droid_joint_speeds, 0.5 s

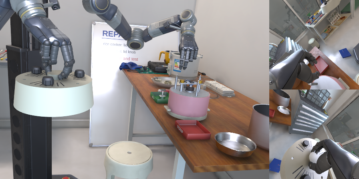R joints 69 42 -54 127 46 -103 12, 408 -268 306, 0 0 -100, 99 15 0, 32, tips 15 24 124, 24 70 125, 6 71 125, -10 43 56, -22 42 51. L joints 71 59 -56 80 84 -95 -58, 468 378 266, -1 0 -100, -54 84 0, 27, tips 15 -26 124, 24 -68 126, 7 -68 125, -10 -40 66, -21 -40 60. Torso joints 638. Base. Camera 927 -674 460, -53 80 -28, 81 58 9

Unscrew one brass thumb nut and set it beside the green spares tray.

[0.00, 0.01, 0.01, 0.00, 0.01, 0.00, 0.00, 0.82, 0.000, 0.000, 0.000, 0.000, 0.000, 0.000, 0.000, 0.000, 0.000, 0.000, 0.000, 0.000, 0.000, 0.000, 0.000, -0.09, 0.19, -0.07, -0.68, 0.17, -0.32, -1.06, 0.71, 0.000, 0.000, 0.000, 0.000, 0.000, 0.000, 0.000, 0.000, 0.000, 0.000, 0.000, 0.000, 0.000, 0.000, 0.000, -0.002, 0.000, 0.000, 0.000]
